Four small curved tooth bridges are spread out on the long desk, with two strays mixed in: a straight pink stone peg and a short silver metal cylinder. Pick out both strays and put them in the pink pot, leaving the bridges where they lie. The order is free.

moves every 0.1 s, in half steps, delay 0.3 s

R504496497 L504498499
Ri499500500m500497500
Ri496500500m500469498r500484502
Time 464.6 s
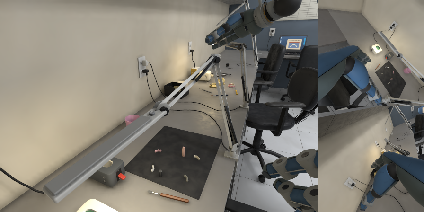C524 R559519481415549521527506596154t526483696i537667699m507668700r478668694e647436514 L563548313484559579579459546154t526517696i537333698m507332700r478331694e682425260

Ri493500499m501431477r500434490
Ri492500499m503415440r502407454
Ri494501499m503440433r504422417
Rm503475454r504465428
Ri499500500m501494482
R502496500m500498490r500500489
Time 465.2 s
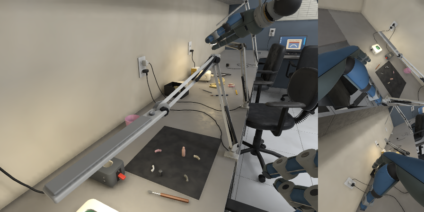C524 R559519481415549521527506596113t526483696i528667697m509576643r480571645e647436514 L563549314484559579579459546154t526517696i537333698m507332700r478331694e682425260

Rt500501500i500499500m500500493
R492496497498500502500t500509502i499491503
R472496490497502505500t500514502i499486502
R447496483493504507500t500514501i500482501
R424496475489506510500i500488500
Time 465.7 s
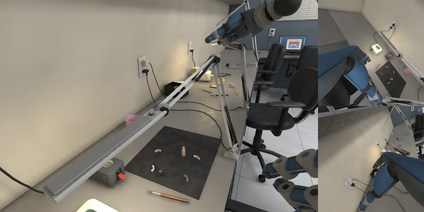C524 R559519481415549521527506596107t526484697i527665698m511570620r481564607e647436514 L563549314485559579579459546154t526517696i537333698m507332700r478331694e682425260

R407494469484508512500i500489500
R392492465482508515500t500500498i500487500
R385488462478510517500t500503498i500488500
R381486459479510519500t500510500i500488500
R380488455477512522500t500512500i500488500e430526437
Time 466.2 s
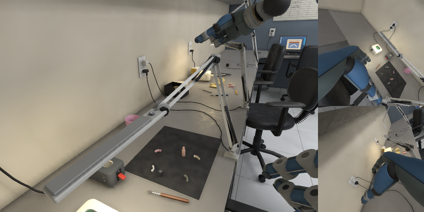C524 R544519477414545522531515594081t527500699i526643700m511570620r481564607e638436505 L563549314484559579579459546154t526517696i537333698m507332700r478331694e682425260

R382492450475514522500t500512500i500488500 L504496497
R385504444471514520500t500511500i500488500
R388516439471516520500t500511500i501488500
R397532432468516519500t500511500i501488500
R407548427466516517500t500511500i501488500
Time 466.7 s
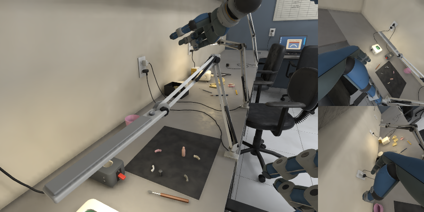C524 R516518468411537526539535585058t527513698i527623700m511570620r481564607e623441490 L563549314484559579579459546154t526517696i537333698m507332700r478331694e683425260

R416560423464516513500t500511500i501488500
R426568422463516511500t500511500i500495500
R435570425461516508500t500513500i500495500
R443570425460516506500t500514500
R450568430458514504500t500513500
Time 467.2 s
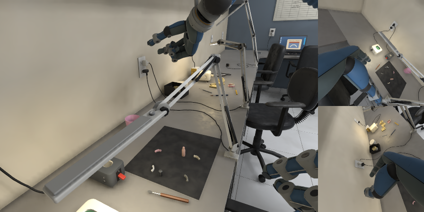C524 R492529451412535533548561563029t527532698i528604700m511570620r481564607e608452471 L563549313484559579579459546154t526517696i537333698m507332700r478331694e683425260

R456566434458512502500t500502499i501496499m500500499r500500499
R463564441458512500500t500500499m500500495r500501496
R467562442457512498500t500501500i500499500m500500499r500501500
R474560447457512496500t500504500i500499500m500500498r500500498
R478558449457510496500m500500497r500500497
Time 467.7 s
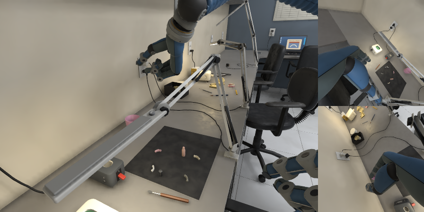C524 R481546436417544534555576534014t527545697i529599699m511570618r481564605e599466459 L563548313484559579579459546154t526517696i537333698m507332700r478331694e683425260

R483556452457510494500i499502500m500500502r500500502
R487554453457510494500t500502500i500499500m500500502r500500502
R492552457456508492500t499501501i499503501m500500503r500500504
R498550460456508490500m500500502
R502548461456506490500r500500501
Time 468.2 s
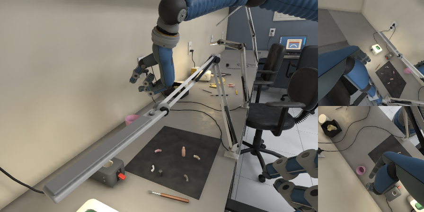C524 R475560425423558527561579502010t527548698i529599700m511570618r481565605e595478455 L563548313484559579579459546154t526517696i537333698m507332700r478331694e683425260

R507548463456506490500
R511548466456506488500
R516546467456506488500
R521544467456504486500
R526542470456502486500
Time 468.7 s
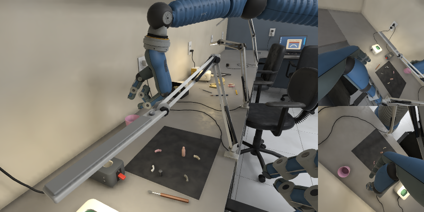C524 R475573415430571511567570473011t526549699i528601700m511570620r481565607e593488458 L563548313484559579579459546154t526517696i537333698m507332700r478331694e683425260

R530540471456500486500
R532538473456500486500
R539538474456500486500
R543538476456500486500
R549538475456498486500
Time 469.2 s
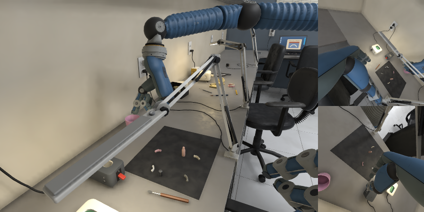C524 R480583407439578488572549451011t526549699i528601700m511570620r481565607e593499466 L563548313484559579579459546154t526517696i537333698m507332700r478331694e683425260

R553536472454496486500
R558536465454496486500
R565538458454496488500
R566542450456494490500
R563546444460494492500
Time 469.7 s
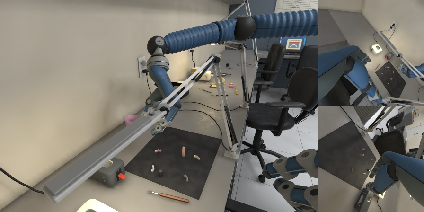C524 R490593399447576462576523440011t526549699i528601700m511570620r481565607e596512478 L563548313484559579579459546154t526517696i537333698m507332700r478331694e683425259

R551546446467496495500
R537544450475498497500
R523532466484500500500e505558477
R515514480
hold
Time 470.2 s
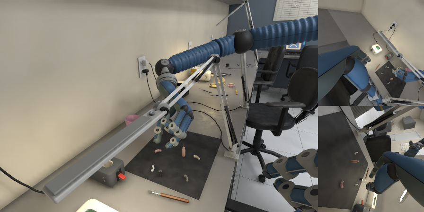C524 R501602388452566442578502438011t526549699i528601700m511570620r481565607e601527484 L563548313484559579579459546154t526517696i537333698m507332700r478331694e683425260

hold
hold
R503500495
R497520482498502502500
R489540467497506505500
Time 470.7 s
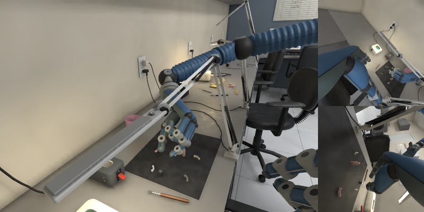C524 R503605385452563439578499438011t526549699i528601700m511570620r481565607e602531484 L563548314485559579579459546154t526517696i537333698m507332700r478331694e683425260

R484554458495508507500e495558436
R482550458495508507500
R485540468
R486528476
R489516481
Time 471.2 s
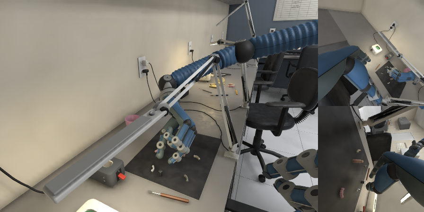C524 R500613378449560439577499436011t526549699i528601700m511570620r481565607e601538477 L563549313484559579579459546154t526517696i537333698m507332700r478331694e683425260

R494514487
R499508490
hold
hold
hold
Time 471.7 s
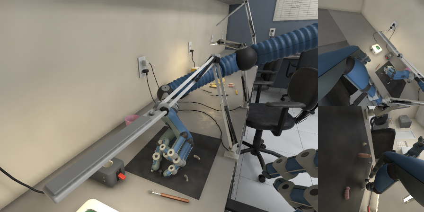C524 R497619375448559439576500435011t526549699i528601700m511570620r481565607e600542468 L563548313485559579579459546154t526517696i537333698m507332700r478331694e683425260

hold
hold
hold
R508492499
R508490499
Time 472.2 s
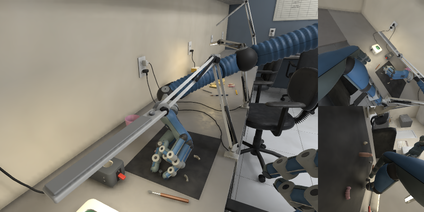C524 R497619374448559439576500435011t526549699i528601700m511570620r481565607e600542468 L563548313485559579579459546154t526517696i537333698m507332700r478331694e683425260

hold
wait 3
R504496499t501507500i501494500
hold
R504498499t500507499i501493499
R504496499t500506500i501493500
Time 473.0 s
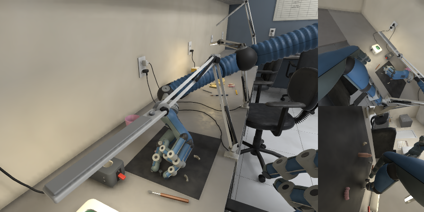C524 R497618374447559439576500435006t526552699i529598701m511570620r481565607e600541469 L563548313485559579579459546154t526517696i537333698m507332700r478331694e683425260

Rt500505500
Rt500500499i500499500
Rt500503498i500497498m500500498r500500498
Rm500500495r500500495
Rt500505499i500496499m500499495
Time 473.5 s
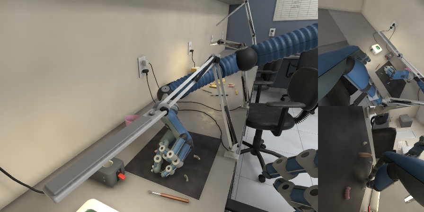C524 R497619374448559439576500435000t527557698i530593701m511570620r481565607e600542469 L563548313485559579579459546154t526517696i537333698m507332700r478331694e683425260

Rm500499495r500500495
R504488501m500500495r500501496
R504478501502502500500
R505462503500502500500
R505448507498502500500
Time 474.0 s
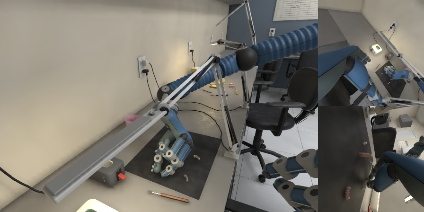C524 R497618375447559439576500435000t526558698i529592700m511570612r481565599e600541469 L563548313485559579579459546154t526517696i537333698m507332700r478331694e683425260

R496432527498506498500
R483420547497512496500
R462424574501520492500
R446436591502526488500
R436450600506528487500
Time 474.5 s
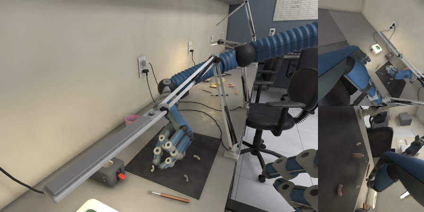C524 R495608379445560442573499431000t526558698i529592700m511570611r481566599e601536478 L563548313485559579579459546154t526517696i537333698m507332700r478331694e683425260

R434460604508530487500
R439464608508530487500
R441468612508532487500
R448468615508534489500
R450470616509534491500
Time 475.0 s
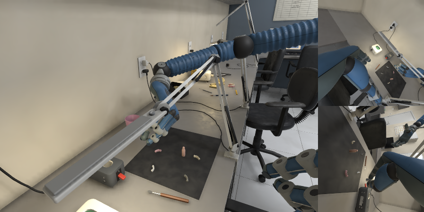C524 R482598401441568456557496418000t526558698i529592700m511570611r481566599e600528482 L563549313484559579579459546154t526517696i537333698m507332700r478331694e683425260

R454472618509534491500
R459474621509534491500
R465478620509536493500
R467482620509536493500
R474488613507534495500
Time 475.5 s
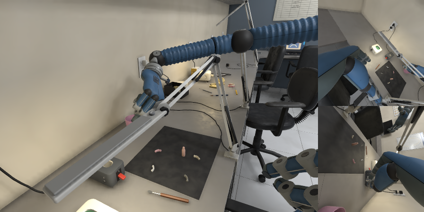C524 R470593428440575474535496406000t526558698i529592700m511570611r481566599e599522483 L563548314484559579579459546154t526517696i537333698m507332700r478331694e683425259

R478492602505530495500
R486500583506526497500
R491506562506520497500
R499506535
hold
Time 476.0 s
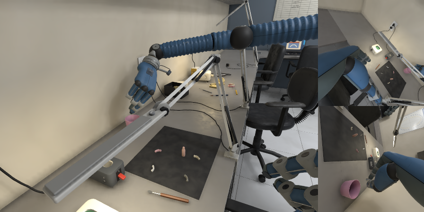C524 R462592456440580492510498401000t526558698i529592700m511570611r481566599e599519484 L563548313484559579579459546154t526517696i537333698m507332700r478331694e683425259

R510496499504504501500
hold
hold
hold
hold
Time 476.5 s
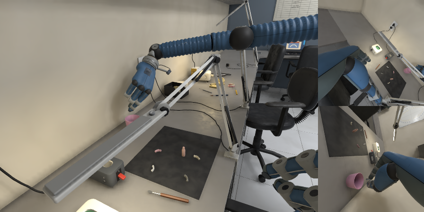C524 R460594459441580497506500400000t526558698i529592700m511570611r481566599e598519482 L563548313485559579579459546154t526517696i537333698m507332700r478331694e683425259

hold
hold
R513518494504502501500
R511540494508506501500
R511554494508506501500
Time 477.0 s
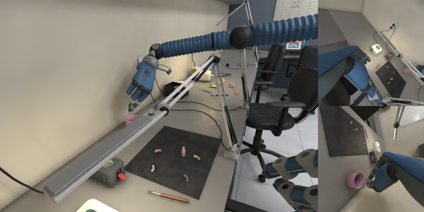C524 R460594459440580497506500400000t526558698i529592700m511570611r481566599e599519483 L563548313485559579579459546154t526517696i537333698m507332700r478331694e683425259

R509546495507506503500
R512536496
R512524498
R512510498
hold
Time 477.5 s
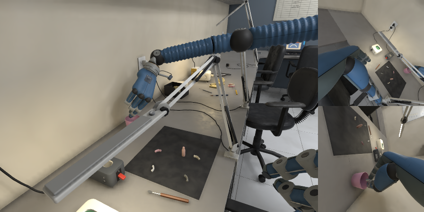C524 R460604459440580503502505400000t526558698i529592700m511570611r481566599e600523486 L563549313485559579579459546154t526517696i537333698m507332700r478331694e683425259

hold
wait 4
R512492496
hold
hold
R512492498
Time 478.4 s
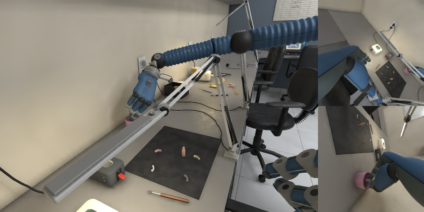C524 R461606459440580503502505400000t526558698i529592700m511570611r481566599e600524485 L563548313485559579579459546154t526517696i537333698m507332700r478331694e683425259

hold
hold
R510492499500500500500
R510492497t500501500i500498500
R510490497t499500500i500499500
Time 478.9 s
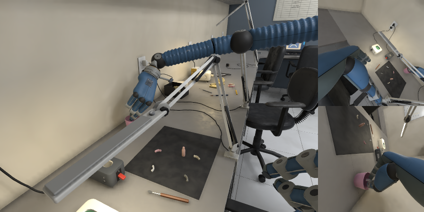C524 R461606459440580503502505400000t526558698i529592700m511570611r481566599e601524486 L563548313485559579579459546154t526517696i537333698m507332700r478331694e683425259

R512480498t500499500i500501500
R512464502500500498500t500497500i500503500
R515442504502496498500t500496500i499504500
R514422500504488499500t500493500i499508500m500500502r500500502
R524418484506480501500i499506499m500500504r500499505
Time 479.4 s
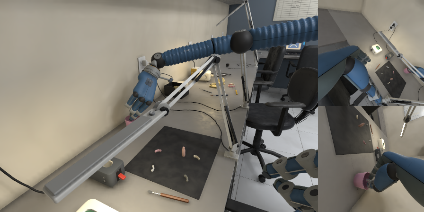C524 R461604459440580503502505400000t526556698i529594701m511570611r481566599e601523487 L563548313485559579579459546154t526517696i537333698m507332700r478331694e683425259

R540430466506470499500r500499506
R555450450506462497500m500500504r500499505
R562468442506458497500t501499500m500500504
R568480440504458497500r500500502
R574486437503458495500m500500503
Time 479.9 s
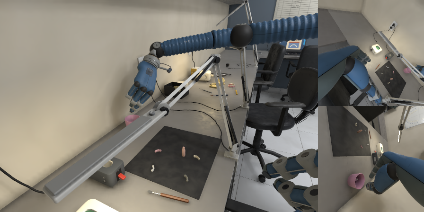C524 R465590455440580496519509402010t526550698i529601700m511570615r481565605e600515489 L563548313485559579579459546154t526517696i537333698m507332700r478331694e683425259

R576490437501456496500
R578492436499456496500
R578496436497456494500
R580500436497456494500
R580502436497456494500
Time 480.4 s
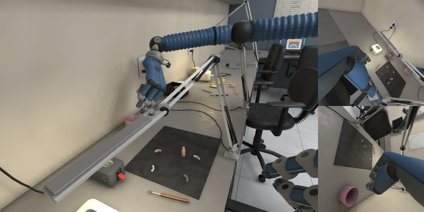C524 R480588441445581479549511414010t527549698i528601700m511570619r481565606e601513491 L563548314485559579579459546154t526517696i537333698m507332700r478331694e683425259

R582506438497456494500
R584508439495456493500
R586512439495456493500
R588516439493456493500
R590522437493456493500
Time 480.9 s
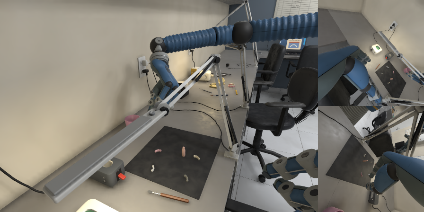C524 R495589428455581463572509431010t527549698i528601700m511570619r481565607e601514491 L563548313485559579579459546154t526517696i537333698m507332700r478331694e683425259

R586528441493458493500
R581534444491462493500
R568540454491470493500
R553542464493478495500
R535532475495486497500
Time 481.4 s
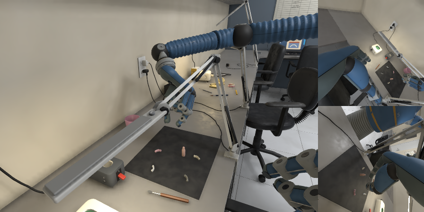C524 R514594415472580448590504457010t527549698i528601700m511570620r481565607e601518488 L563548313485559579579459546154t526517696i537333698m507332700r478331694e683425260

R520518485
R509502493498496498500
R506496497
hold
hold
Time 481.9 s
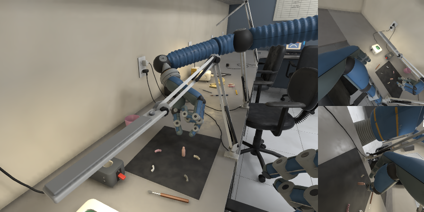C524 R523601408481578441595500469010t527549698i528601700m511570620r481565607e600523485 L563548313485559579579459546154t526517696i537333698m507332700r478331694e683425260

hold
hold
R504498499
R502498500
hold
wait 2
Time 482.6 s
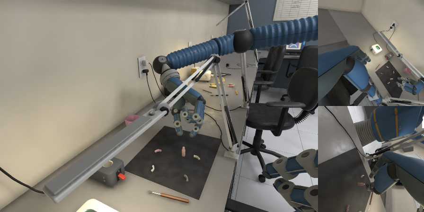C524 R523602408482578441595499470010t527549698i528601700m511570620r481565607e600523484 L563548313485559579579459546154t526517696i537333698m507332700r478331694e683425260

R502520486
R501542476500502500500
R499560468
R497556468500504502500
R498542474
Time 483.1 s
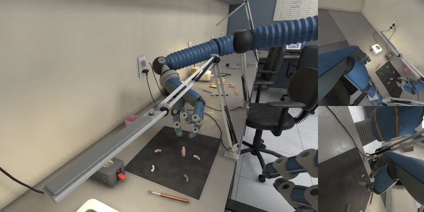C524 R522606406482578440595499470010t527549698i528601700m511570620r481565607e599525481 L563548313484559579579459546154t526517696i537333698m507332700r478331694e683425260

R499530480
R502522486
R501516490
R503510492
hold
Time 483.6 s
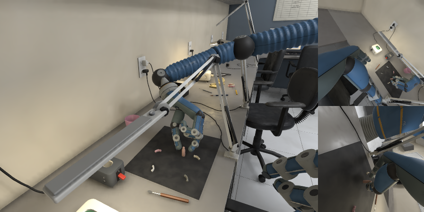C524 R521616401481578440595499469010t527549698i528601700m511570620r481565607e598530474 L563548314485559579579459546154t526517696i537333698m507332700r478331694e683425260

hold
hold
Rt500504500i501497500
Rt500505500i501496500
Rt500505500
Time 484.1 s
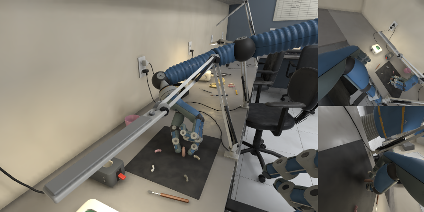C524 R520617400481578441595500468010t527549698i528601700m511570620r481565607e598531473 L563548313485559579579459546154t526517696i537333698m507332700r478331694e683425260

Rt500504500i500496500
Rt500504500i500496500
Rt499504500i500496500
Rt499504500i500496500
Rt500501500i500499500
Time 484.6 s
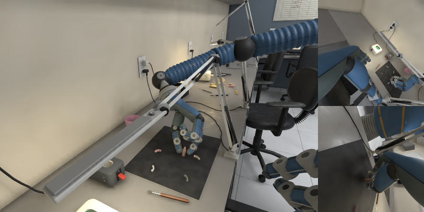C524 R520617400480578441595500468000t527556698i529595700m511570620r481565607e598531473 L563548313485559579579459546154t526517696i537333698m507332700r478331694e683425260

Rt501502499i501498499m500500497r500500497
R506496499m500500495r500500495
Rt500505499i500496499m500499495r500500495
Rm500500495r500501496
Rt500504499m500500496r500501497
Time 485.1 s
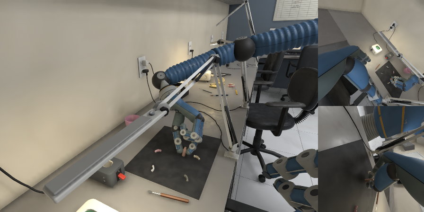C524 R520617400480578441595500468000t527557698i530594700m511570616r481565603e598531473 L563548313485559579579459546154t526517696i537333698m507332700r478331694e683425260

Rm500501497r500501497
hold
hold
R504488501
R505480503
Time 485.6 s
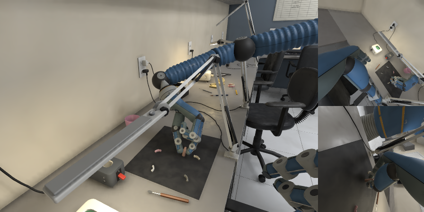C524 R520617400480578441595500468000t526558698i529593700m511570611r481566598e598531473 L563548313485559579579459546154t526517696i537333698m507332700r478331694e683425260

R505464503
R503450504500504500500
R493430507500512498500
R478418515502522498500
R458422530503532495500
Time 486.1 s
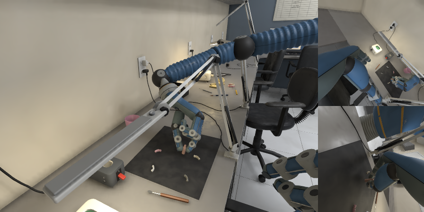C524 R520613401480578441595500468000t526558698i529593700m511570611r481566598e598529476 L563548314485559579579459546154t526517696i537333698m507332700r478331694e683425260

R440436543504540497500
R427452553504544497500
R422462560504546497500
R422466562504546499500
R422470564504546499500
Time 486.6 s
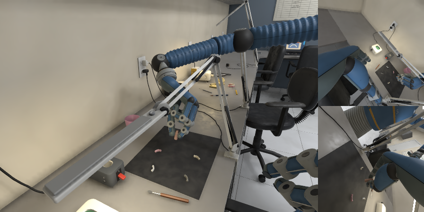C524 R509599409468581450584499446000t526558698i529593700m511570611r481566598e599521484 L563548313485559579579459546154t526517696i537333698m507332700r478331694e683425260

R423472566504546501500
R425474569504546501500
R427480571505548503500
R430482573505548503500
R430484577505548503500
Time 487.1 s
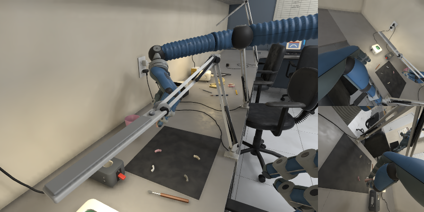C524 R490593424456583465561499421000t526558698i529593700m511570611r481566598e599518484 L563548313484559579579459546154t526517696i537333698m507332700r478331694e683425259

R433484578505546505500
R435488582505546505500
R441492581505546505500
R446498576505544505500
R455504567505540505500t502504499m500500499
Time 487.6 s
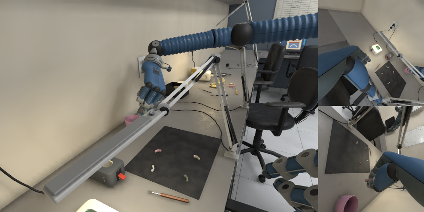C524 R472591444447584487526502404000t526558698i529593700m511570611r481566598e599515486 L563548313484559579579459546154t526517696i537333698m507332700r478331694e683425259

R466510555503532506500
R476514542503524506500
R488510526503516504500
R499504510503508504500
hold
